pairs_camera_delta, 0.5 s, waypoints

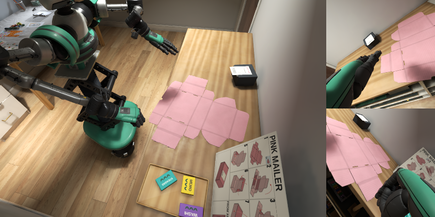R -113 68 808, 26 61 75, 96 -25 -13, 0, tips 21 44 80, 17 48 125, 6 44 74, -10 40 66, -22 39 60. L -29 -294 968, 6 61 79, -100 -2 9, 28, tips 56 -103 75, 26 -141 101, 5 -153 102, -18 -144 98, -40 -123 85. Base. Camera 1591, -6 -61 -79

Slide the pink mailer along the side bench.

R: position x=+162 y=-79 z=-2 rotation rx=-3.8 ry=+19.1 rz=-15.6 thumb thumb_x=+0 thumb_y=+1 thumb_z=+0 index index_x=+0 index_y=+0 index_z=+0 middle middle_x=+0 middle_y=+0 middle_z=+0 ring ring_x=+0 ring_y=+1 ring_z=+0 little little_x=+0 little_y=+0 little_z=+0 | L: position x=+0 y=+0 z=+0 grip=-1 thumb thumb_x=-1 thumb_y=+0 thumb_z=+0 index index_x=+1 index_y=-3 index_z=-4 middle middle_x=+0 middle_y=+0 middle_z=+0 ring ring_x=+0 ring_y=+0 ring_z=+0 little little_x=+0 little_y=+1 little_z=+1 | base forward=+0 left=+0 turn_left=+0.0
